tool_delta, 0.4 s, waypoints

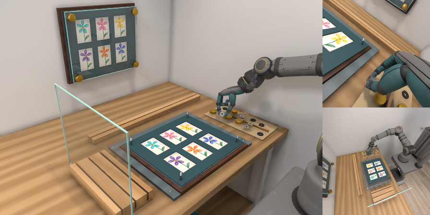R 241 464 881, -17 95 -25, -78 2 62, 4, tips 12 27 104, 13 50 106, 5 37 55. Base. Camera 511, 1 45 89, 100 -2 0

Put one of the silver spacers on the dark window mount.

R569526518494555505496t501513495i502488496m500501498 B500500500
